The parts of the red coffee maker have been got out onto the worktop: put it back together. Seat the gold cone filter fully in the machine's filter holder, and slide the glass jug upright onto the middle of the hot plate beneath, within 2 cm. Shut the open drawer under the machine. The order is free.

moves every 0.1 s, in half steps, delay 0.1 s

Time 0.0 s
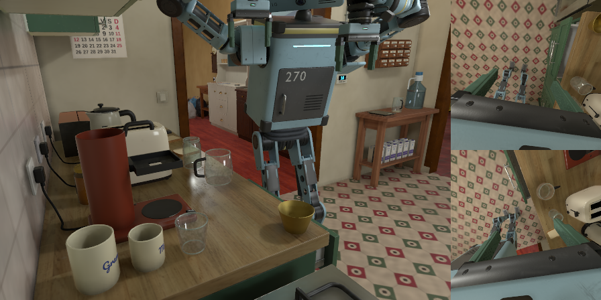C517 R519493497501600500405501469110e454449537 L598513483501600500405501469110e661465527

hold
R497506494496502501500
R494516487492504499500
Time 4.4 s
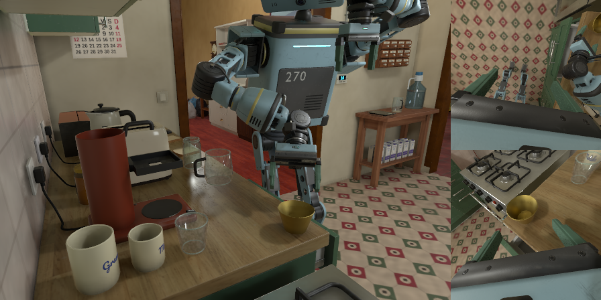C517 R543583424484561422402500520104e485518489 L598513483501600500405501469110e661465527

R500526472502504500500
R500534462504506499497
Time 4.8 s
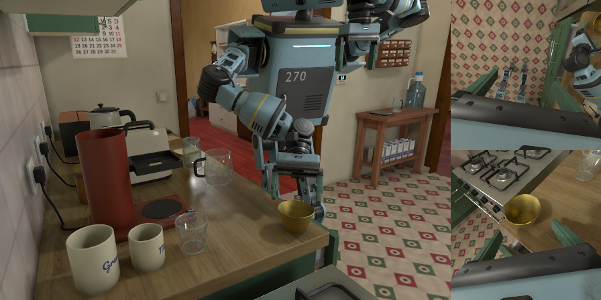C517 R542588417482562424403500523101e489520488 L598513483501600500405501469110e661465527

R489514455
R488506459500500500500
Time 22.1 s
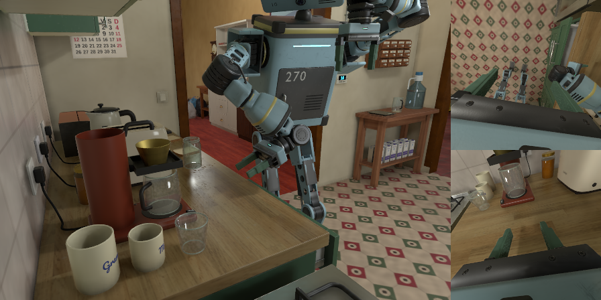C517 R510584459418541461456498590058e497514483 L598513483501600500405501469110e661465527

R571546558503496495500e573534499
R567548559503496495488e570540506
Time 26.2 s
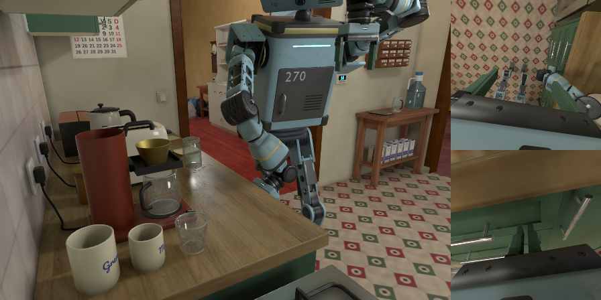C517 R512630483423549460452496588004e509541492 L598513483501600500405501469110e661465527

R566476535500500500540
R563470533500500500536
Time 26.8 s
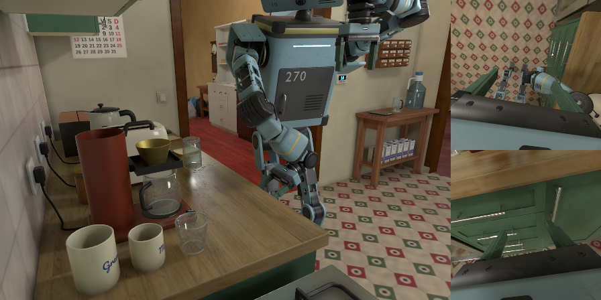C517 R533621495423549459451496587088e522542493 L598513483501600500405501469110e661465527

R533482517e540488496
R517490508e524490497
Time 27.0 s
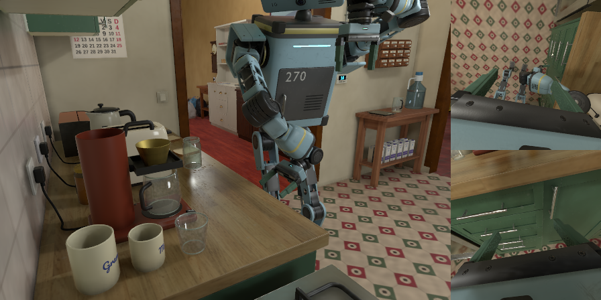C517 R537618497423549459451496587109e527542493 L598513483501600500405501469110e661465527

R506496501e508496499
hold
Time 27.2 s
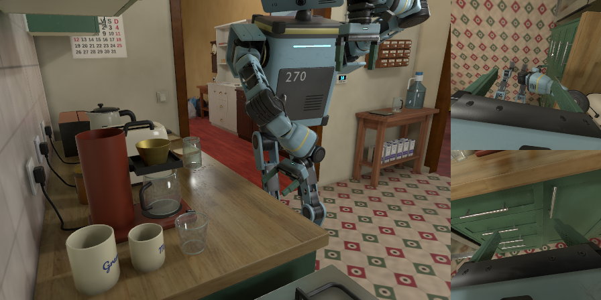C517 R540617498423549459451496587110e530541493 L598513483501600500405501469110e661465527

hold
hold
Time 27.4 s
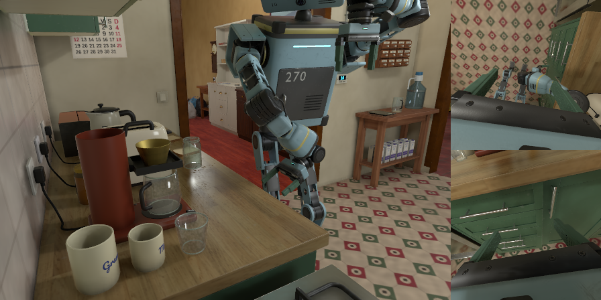C517 R540617498423549459451496587110e530541493 L598513483501600500405501469110e661465527

hold
hold
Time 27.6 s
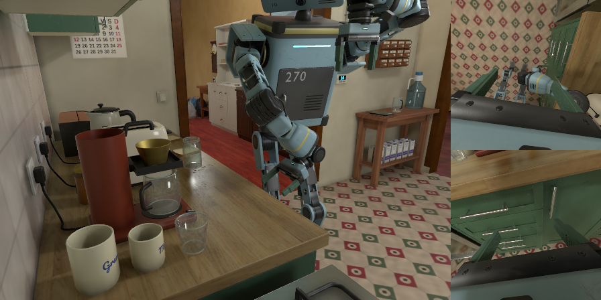C517 R540617498423549459451496587110e530541493 L598513483501600500405501469110e661465527

hold
hold
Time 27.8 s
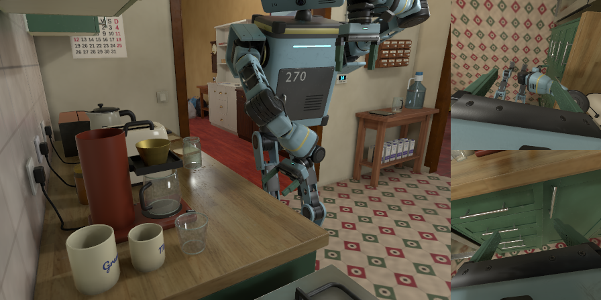C517 R540617498423549459451496587110e530541493 L598513483501600500405501469110e661465527

hold
hold
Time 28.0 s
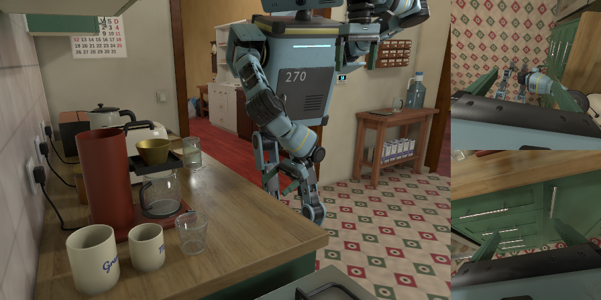C517 R540617498423549459451496587110e530541493 L598513483501600500405501469110e661465527

done
